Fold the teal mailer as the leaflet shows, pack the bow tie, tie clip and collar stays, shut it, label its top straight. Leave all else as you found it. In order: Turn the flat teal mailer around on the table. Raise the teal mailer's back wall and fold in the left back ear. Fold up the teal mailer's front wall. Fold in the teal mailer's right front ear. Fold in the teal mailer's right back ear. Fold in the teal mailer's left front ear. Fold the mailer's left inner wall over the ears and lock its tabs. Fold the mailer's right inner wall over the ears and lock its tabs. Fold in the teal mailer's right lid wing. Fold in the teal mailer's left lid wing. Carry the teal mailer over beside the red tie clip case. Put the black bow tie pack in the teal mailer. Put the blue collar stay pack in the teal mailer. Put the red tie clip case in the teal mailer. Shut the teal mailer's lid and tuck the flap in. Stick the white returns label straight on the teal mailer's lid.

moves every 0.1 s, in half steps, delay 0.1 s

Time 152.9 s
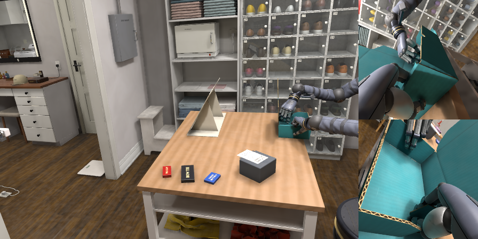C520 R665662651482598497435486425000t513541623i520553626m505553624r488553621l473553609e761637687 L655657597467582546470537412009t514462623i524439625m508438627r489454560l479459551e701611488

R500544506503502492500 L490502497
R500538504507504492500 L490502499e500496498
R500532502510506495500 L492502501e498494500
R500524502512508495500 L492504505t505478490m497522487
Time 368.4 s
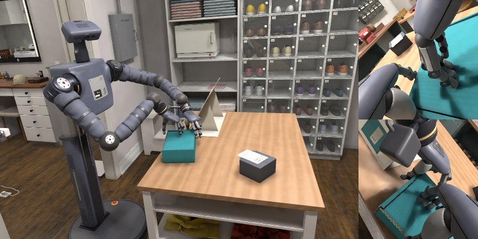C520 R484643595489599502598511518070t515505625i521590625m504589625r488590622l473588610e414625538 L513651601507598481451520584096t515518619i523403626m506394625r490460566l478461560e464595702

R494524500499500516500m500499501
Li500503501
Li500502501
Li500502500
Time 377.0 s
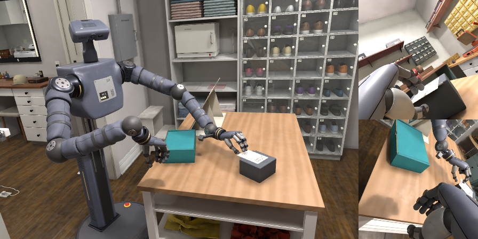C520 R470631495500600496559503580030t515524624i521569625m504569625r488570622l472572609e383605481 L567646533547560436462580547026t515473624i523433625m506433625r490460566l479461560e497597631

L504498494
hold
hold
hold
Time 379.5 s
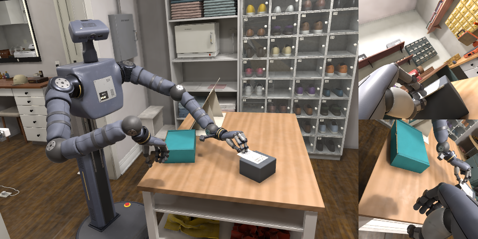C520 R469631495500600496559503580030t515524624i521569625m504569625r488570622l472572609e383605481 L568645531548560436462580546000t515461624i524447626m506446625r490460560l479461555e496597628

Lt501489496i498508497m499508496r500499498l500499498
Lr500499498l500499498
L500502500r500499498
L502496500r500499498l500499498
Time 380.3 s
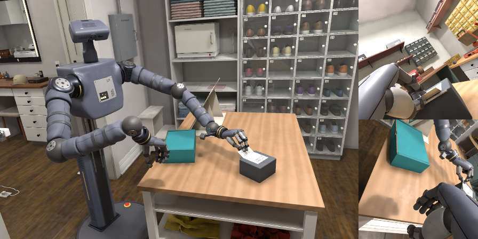C520 R470631495500600496559503580030t515524624i521569625m504569625r488570622l472572609e383605481 L569642530548560436462580547000t515459623i523448625m506448624r490458556l478459551e497595629

L504468496
L506468494
L507466490
L509464487
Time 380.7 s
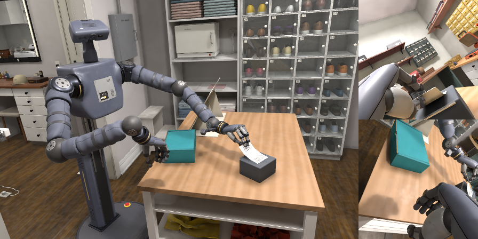C520 R470631495500600496559503580030t515524624i521569625m504569625r488570622l472572609e383605481 L570635530548560436462580547000t515459623i523448625m506448624r490458556l478459551e499592631

L511464487
L511462487
L509458489
L507454490e508474499
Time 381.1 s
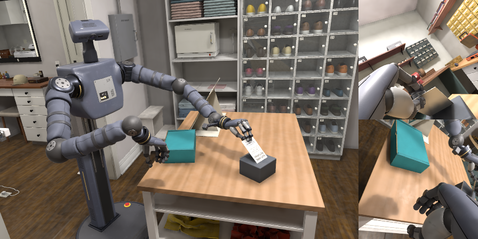C520 R470631495500600496559503580030t515524624i521569625m504569625r488570622l472572609e383605481 L572627527548560436462580547000t515459623i523448625m506448624r490458556l478459551e500588630

L505450492500498500500t501492498i499508497m500505498r499499499e510472505
L496446494e511474513
L478456496498496498500e510478523
L452472498498490498500e510478529
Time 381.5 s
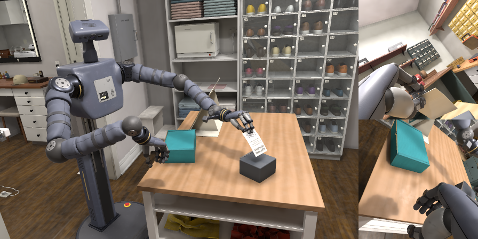C520 R470631495500600496559503580030t515524624i521569625m504569625r488570622l472572609e383605481 L572616525549560436462580546000t515459623i524449625m506447625r490457556l478459551e502583631

L426488498498486498500e508482529
L410500499498484498500e504490520
L402506499498482498500t501492497m500506496e502498506
L400508498500480498500
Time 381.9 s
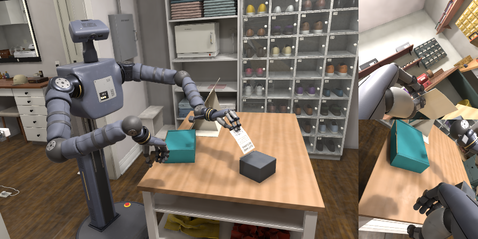C520 R470631495500600496559503580030t515524624i521569625m504569625r488570622l472572609e383605481 L556614525556558441458582540000t515459623i524449625m506447625r490457556l478458551e503579637

L400508498500480498500
L400506496498480498500
L398504496498480496500
L398504496498482496500e478560470
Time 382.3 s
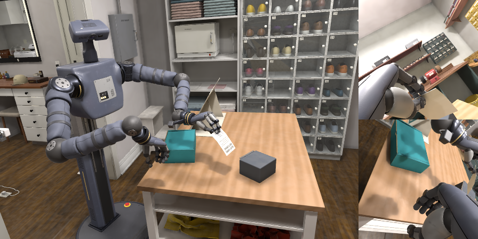C520 R470631495500600496559503580030t515524624i521569625m504569625r488570622l472572609e383605481 L534616525565557450454582533000t515460623i524449625m507448624r490457556l478458551e502582635

L398504496496482498500e466586471
L400506496496480498500e457592465
L404504497498480496500e449584458
L412504497498484496500e445578462
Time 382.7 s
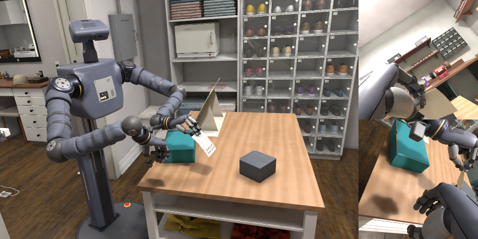C520 R470631495500600496559503580030t515524624i521569625m504569625r488570622l472572609e383605481 L513616525573555459452584525000t515460623i524449625m507448624r490457556l478458551e496597628

L430504499498486498500e448564468
L452504498498490498500e462544477
L474500500e477524486
hold
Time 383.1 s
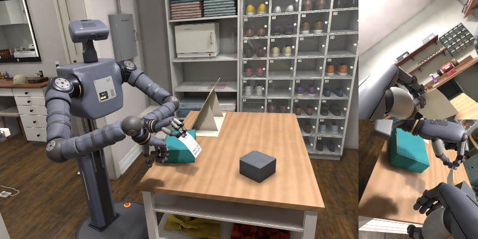C520 R469631495500600496559503580030t515524624i521569625m504569625r488570622l472572609e383605481 L499617525577553465451585520000t515460623i524449625m507448624r490457556l478458551e485611621

L498500500
hold
L500500500
B497500504
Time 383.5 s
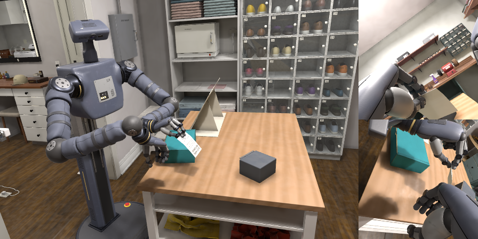C520 R470631495500600496559503580030t515524624i521569625m504569625r488570622l472572609e383605481 L499617525577553465451585520000t515460623i524449625m507448624r490457556l478458551e484612621

L500500500500498500500 B488500516
B476499535
R496496506 L495496508 B465498555
R497494512 L497494512 B457497567
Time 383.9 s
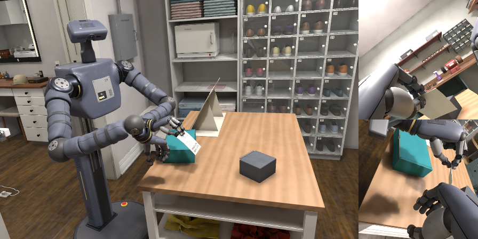C520 R470632502500600497555502584030t515524624i521569625m504569625r488570622l472572609e383605484 L498618534579553470450585517000t515460623i524449625m507448624r490457556l478458551e479612626

L499496510 B453496570
B455496567
B463497556
Lt502492497 B474498539
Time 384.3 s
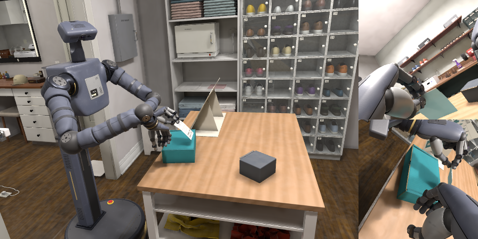C520 R471631533501600496538503593030t515524624i521569625m504569625r488570622l472572609e390605496 L492617569584553485448585507000t515460623i524449625m507448624r490457556l478458551e457612655

L505504492 B486498520
R504504494
L504504494
hold
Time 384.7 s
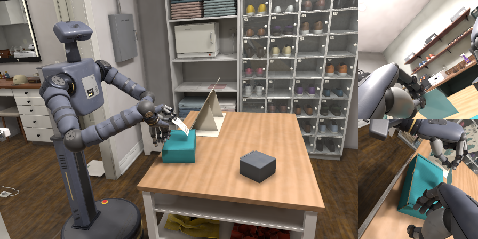C520 R470631540502600496532503595030t515524624i521569625m504569625r488570622l472572609e392605501 L489617578584553490447585504000t515460623i524449625m507448624r490457556l478458551e447612664

L498498500
hold
hold
hold
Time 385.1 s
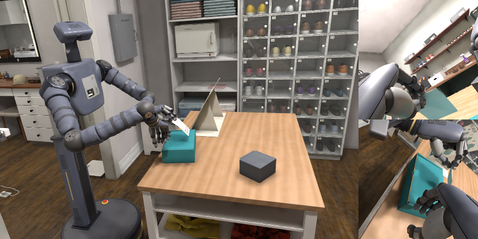C520 R470631539502600496533503594030t515524624i521569625m504569625r488570622l472572609e392605501 L489617577584553490447585504000t515460623i524449625m507448624r490457556l478458551e447612663

L502508498498500500500 B500500500
L502514498496498500500
L502522498494496502500
L504528496492496501500
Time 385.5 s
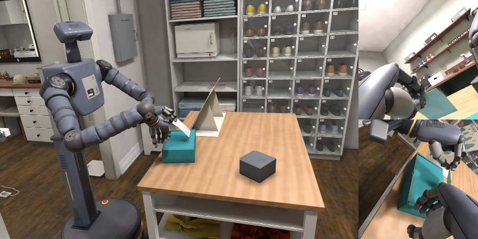C520 R470631539501600497533503594030t515524624i521569625m504569625r488570622l472572609e392605501 L490619576584553490447585502000t515460623i524449625m507448624r490457556l478458551e446613663

L504526496
L504518496496498500500
L502510498
hold
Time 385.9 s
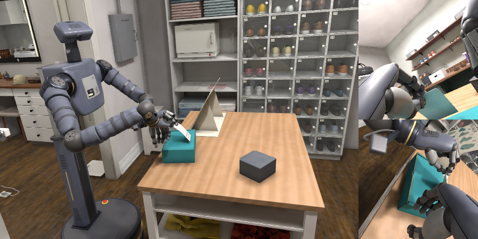C520 R470631539501600497533503594030t515524624i521569625m504569625r488570622l472572609e392605501 L491624576584553489447585497000t515460623i524449625m507448624r490457556l478458551e444616661

hold
Li497508497
hold
L500502502
L502504502498498500500
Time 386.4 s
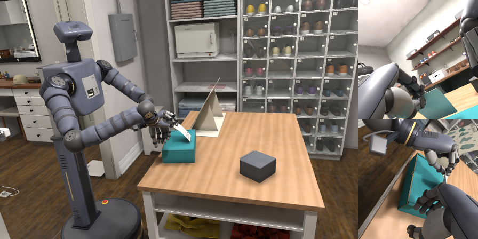C520 R470631539501600497533503594030t515524624i521569625m504569625r488570622l472572609e392605501 L491624576584553489447585497000t515460623i523450625m507448624r490457556l478458551e444616661

L502508502
L500512500
L498516500
L492518501
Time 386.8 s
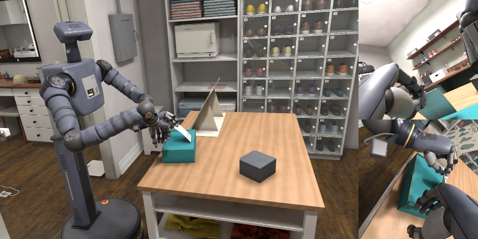C520 R470631539501600497533503594030t515524624i521569625m504569625r488570622l472572609e392605501 L491626576585552490447585496000t515460623i523450625m507448624r490457556l478458551e443617661

L488520501
L484520501e494506498
L482522503e494506498
L484522503
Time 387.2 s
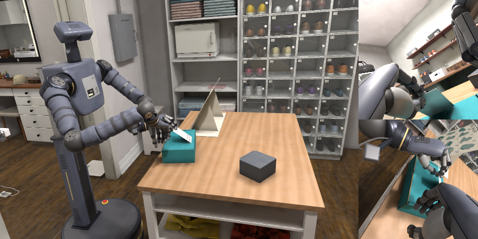C520 R470631539501600497533503594030t515524624i521569625m504569625r488570622l472572609e392605501 L488630576585552490447585496000t515460623i523450625m507448624r490457556l478458551e441619661

L486524501
L486524501
L488526501
L490526501
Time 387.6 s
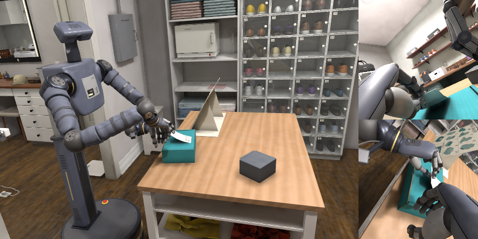C520 R470631539501600497533503594030t515524624i521569625m504569625r488570622l472572609e392605501 L485635577585552489447585496000t515460623i523450625m507448624r490457556l478458551e439621661

L492524501
L494520500
L498512500
L498506500
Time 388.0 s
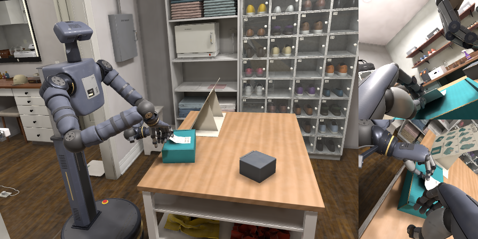C520 R470631539501600497533503594030t515524624i521569625m504569625r488570622l472572609e392605501 L483640577585552490447585496000t515460623i523450625m507448624r490457556l478458551e437623660

hold
hold
hold
R506500506
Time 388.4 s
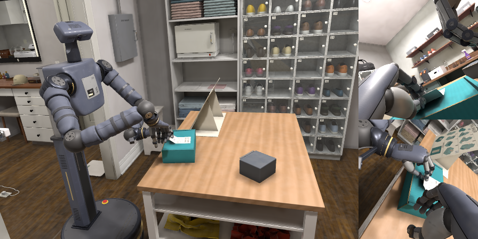C520 R470631539501600497533503594030t515524624i521569625m504569625r488570622l472572609e392605501 L483641577585552489447585496000t515460623i523450625m507448624r490457556l478458551e437623660

R515502517
R530504532
R543504547
R554504560
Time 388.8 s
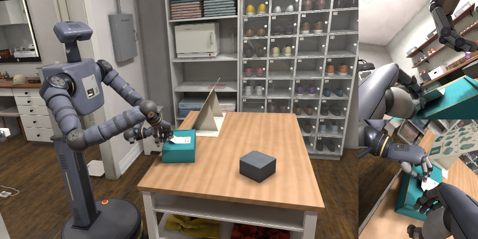C520 R474631543501600497533503594030t515524624i521569625m504569625r488570622l472572609e395605504 L483641577585552490447585496000t515460623i523450625m507448624r490457556l478458551e437623660

R559506567
R563508569
R563508569500500498500
R561508569
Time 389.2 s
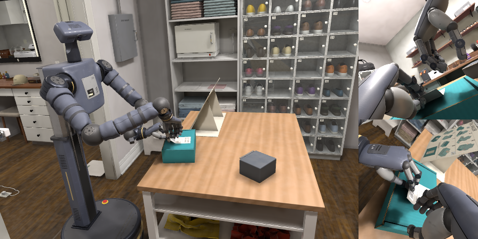C520 R486633557501600497533503594030t515524624i521569625m504569625r488570622l472572609e408604515 L483641577585552490447585496000t515460623i523450625m507448624r490457556l478458551e437623660

R559506567
R554510560
R545516548
R522528528
